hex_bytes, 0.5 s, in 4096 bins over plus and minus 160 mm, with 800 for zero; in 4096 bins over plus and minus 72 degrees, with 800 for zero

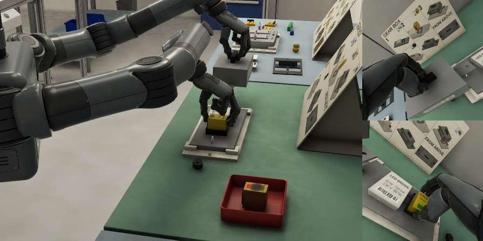R 98 598 1379, 1 100 0, 97 -1 -22, 45, tips 16 14 124, 26 76 125, 6 76 125, -14 42 56. L 163 505 1655, 0 100 0, -97 0 24, 8, tips 17 -34 123, 25 -59 124, 6 -59 124, -14 -43 57. Base. Camera 666, 0 40 92, 100 1 0

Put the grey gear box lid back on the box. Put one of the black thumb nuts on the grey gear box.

7D37FB7508017FE80F57F80071E80A8108B180A8008CB80E7FD7FC8388D2802804800800800FFF800800800800800800800800800800800800800800800
